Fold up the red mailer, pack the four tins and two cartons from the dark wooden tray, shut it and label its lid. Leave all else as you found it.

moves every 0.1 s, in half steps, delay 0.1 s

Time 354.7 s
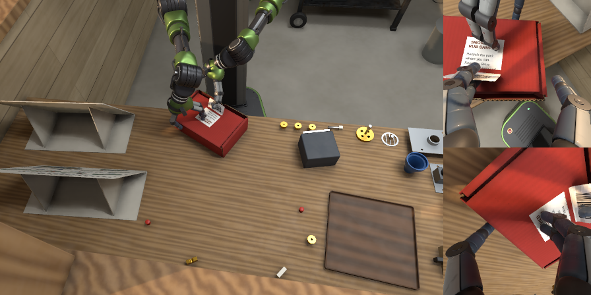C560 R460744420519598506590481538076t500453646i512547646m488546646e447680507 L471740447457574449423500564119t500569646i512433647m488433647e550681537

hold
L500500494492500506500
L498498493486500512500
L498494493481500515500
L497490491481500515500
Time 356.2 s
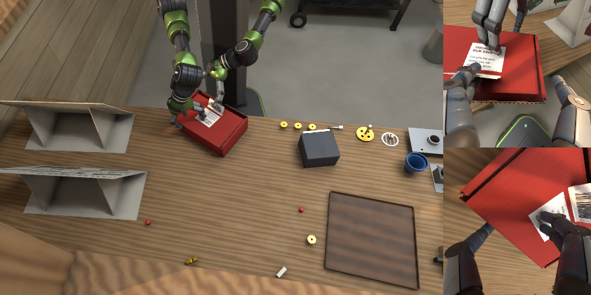C560 R460744420518598506590481538076t500452645i512546647m488545647e447680507 L471739446449560439422496562119t500569646i512434647m488432646e552681542

R502550513m500499502 L489478482485506500500
L489476480485506500500i500498499
Ri500491502 Li500498499m500501500
hold
Rt500500501m500500502 L489478480
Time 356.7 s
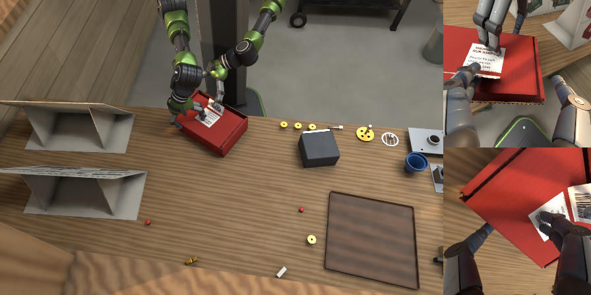C560 R460744420519598506590481538075t500452645i512545647m488545647e447680507 L471739446448559439422495562119t500569646i512433647m488431646e553681542

Ri500492502 Lm500502501
Rt500501501m500501502
Rt500501500i500493502 Lm500503501
R500548513 L492488485490508491500
R501546511m500502501 L495496488496508486500i500497499
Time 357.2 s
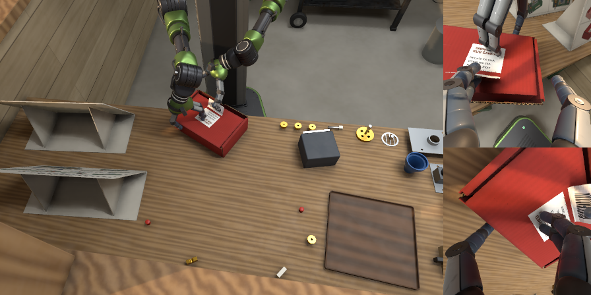C560 R460744420519598506590481538076t500452646i512545646m488545647e447680507 L471739446448560439421495562120t500569646i512433647m488431646e553681542

R501542511i500493502 L497502491506508481500m500504501
R501538511m500502502 L500506494511508476500
R501534511i500493503m500502502 L501508496518506474500m500504502
R502528509 L502506499520504477500
R502526509 L506504502510504486500i500499500
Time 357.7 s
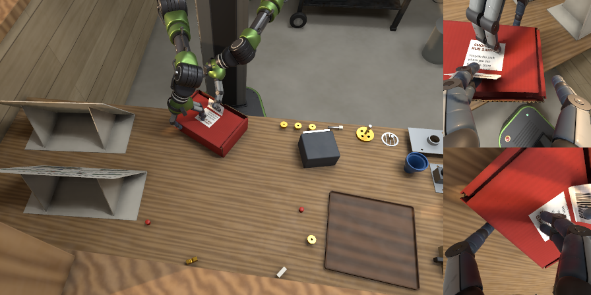C560 R460744420517598506591482538076t500453646i512546647m488546647e447680507 L471739446457573447423500563120t500569646i512431646m488433647e550681538

R502522509i500493502 L510502509498502499500i500501501
R502520509 L514500515486502512500i500502501
R502520509i500493501 L517500520477502522500
R502518509 L518498522472500525500
L520500525470498524500m500500499
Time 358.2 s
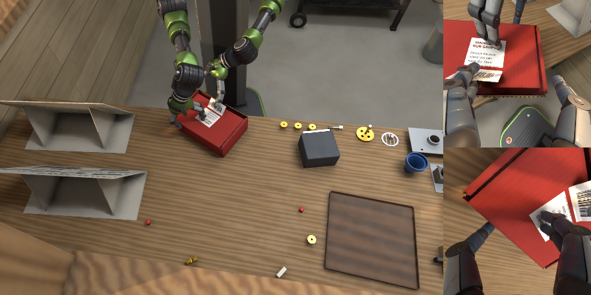C560 R460743420516599506591483538077t500453646i512547647m488547647e447680507 L474740448449564442424499565118t500569646i512432647m488435648e553681544

R500518506m500500501 L522498525473498521500
Ri500490500m500498500 L525498528473498519500
Rm500495500 L529498534476496516500m500498499
R498516499i500486500m500492500 L532498539479496515500m500496498
Ri500484500m500489500 L526496531m500495498
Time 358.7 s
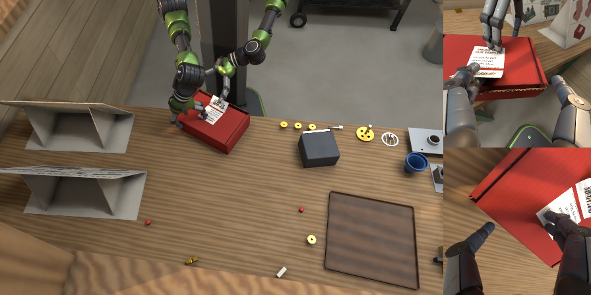C560 R460744420515599506591484538083t500453646i512552646m488553647e447680507 L479739455442544432424499565118t500569646i512432647m488435647e558680553

Ri500484500m500489500
Ri500483500m500488500 Lm500499500
Rm500488500
Ri500484501
Ri500484501m500488501
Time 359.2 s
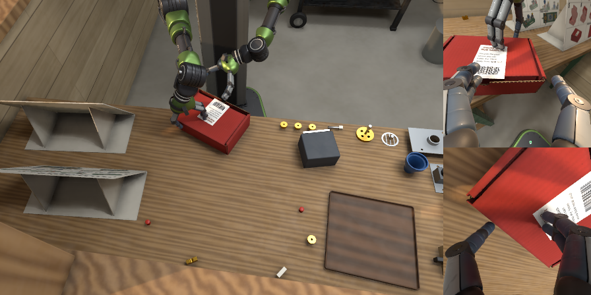C560 R460744420515599505591484538079t500453646i512549646m488550646e447680507 L481739456442541430423500564119t500569646i512432647m488432646e559680556

Rm500487501
Ri500483501 L496500501
Rm500487501 L493500502
Ri500483501m500486501
Ri500483500m500486500 L496502499
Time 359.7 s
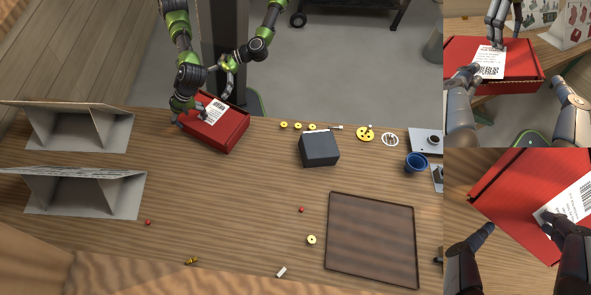C560 R461743420515599505591484538078t500453646i512548647m488549647e447680507 L480739457441541430423500564119t500569646i512432647m488432647e559680555

Ri500482500
Rm500486500
Rm500486500
R493508502m500486500 L508504502505490497500
R496488501499500504500i500482500 L526514512513470491500
R495464494498498506500m500487500 L542528515522462484500
R494440484495496509500m500497500 L547544510527472481500
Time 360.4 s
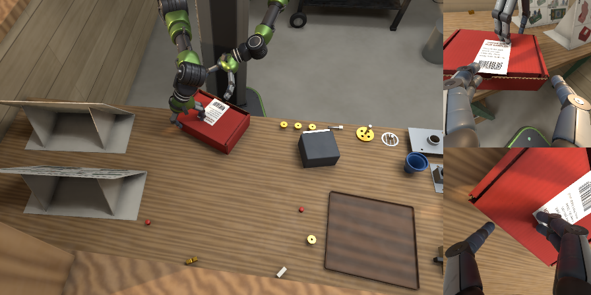C560 R460741420514599506591485538064t500453646i512533647m488536647e447680507 L484742458453549426415500553119t500569646i512432647m488432647e562679559

R497436476495492511500i500508500m500508500 L536552498531488480500
R501458477495492509500i500514500m500511500 L516556488533496481500
R504482478498490508500i500514500m500509500 L498548480528500483500
R506496479498490508500m500505500 L486536477518500489500
R506498479496490507500 L482520478
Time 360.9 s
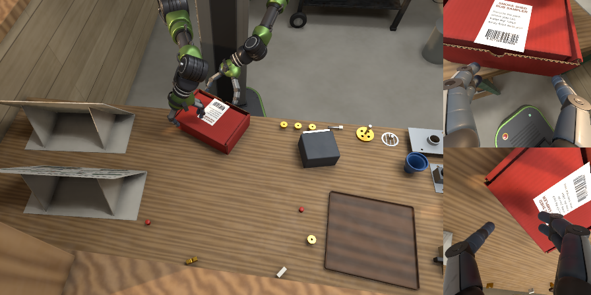C560 R460733414507600503589492545075t500453646i512545647m488545647e449679504 L488753455465568436413500549119t500569646i512432647m488432647e558680553

R506498481494490505500 L480508482502496499500
R505498483496490505500 L480502483500492500500
R507498483496490505500 L477500485500488500500
R508496480496490505500 L474500484500486500500
R507498477496490507500 L472498481500484500500
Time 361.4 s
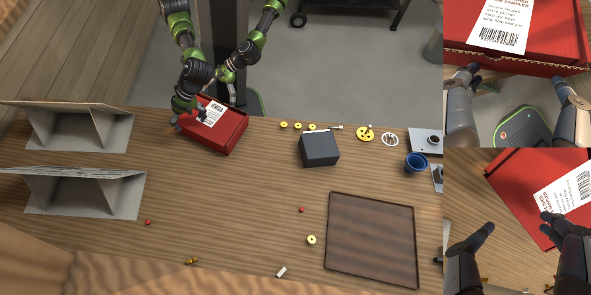C560 R462733410503600501586497552076t500453646i512546647m488546647e450678501 L483754451469570435410500543119t500569646i512432647m488432647e556681548

R508498475496490507500 L469498478500484500500
R508498475496488507500 L468498476500482500500
R508496475494488507500 L468500476500482500500
R508496475494488507500 L468500476500480500500
R509498478496488505500 L470500474500480500500t500499500
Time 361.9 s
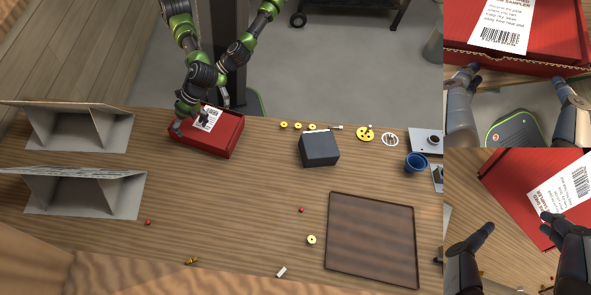C560 R463732403497600497581504559076t500453646i512546647m488546647e452677498 L476754445479570432405500530120t500569645i512432647m488432647e553681542

R508498480496490505500 L470498474499482502500
R508498481496490505500 L475498474500482500500
R508498481496490505500 L476498476500484500500
R505498485496492505500 L479498479498486499500
R504498487497494503500 L482500482498488499500
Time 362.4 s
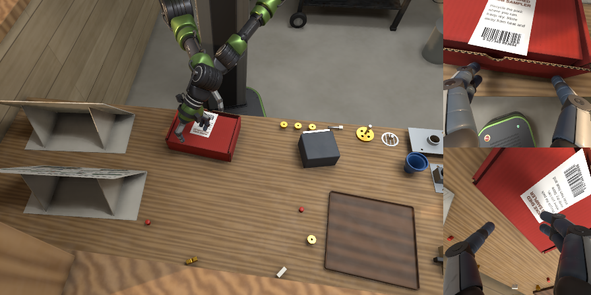C560 R465732398493600494576509565076t500453646i512546647m488546647e453676495 L471754439488570429401500517119t500568645i512432647m488432647e547681535

R503498490497496503500 L488500486500490500500
hold
R502498501 L498498499
hold
hold
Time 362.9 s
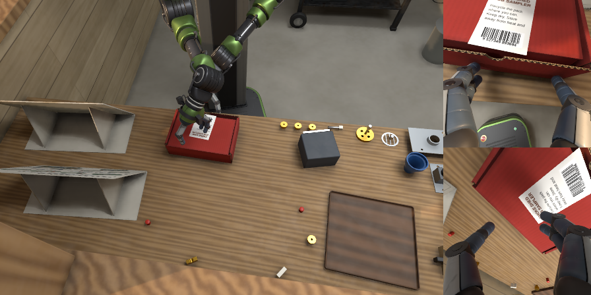C560 R465732397492599493574510566076t500453646i512546647m488546647e454676494 L469754437491570429401500513119t500568645i512432647m488432647e545681533

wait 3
L503498505
hold
L503498505
hold
L501498502
hold
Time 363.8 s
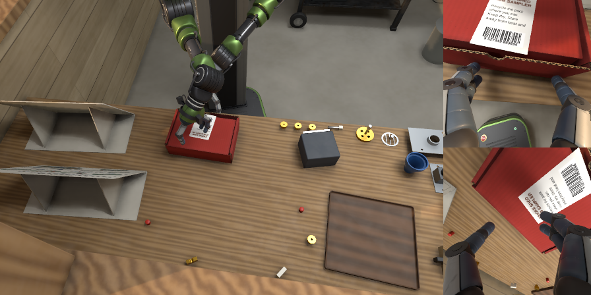C560 R465732397492599493574510566076t500453646i512546647m488546647e454676494 L469754437491570429401500513119t500568645i512432647m488432647e545681534

Lt500502500i500499500m500499500
R496516499 L503496509t500507500i500494500m500494500
R489538497 L506494521m500494500
R489552497 L514488538
R494550500 L523478549
R499534502 L541462552
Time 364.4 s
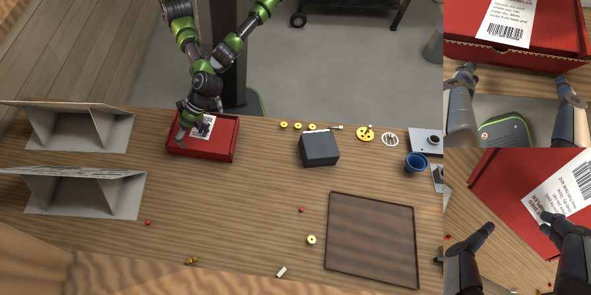C560 R463740396492599493574510566076t500453646i512546647m488546647e454676493 L471752443491570429401500513126t500575645i512426647m488426646e549681538

R501518502 L556446550
R499504504 L572436538
R499490504499502502500 L583428521
R506484527m500502501 L589428508
R517486562i500501500 L589428502
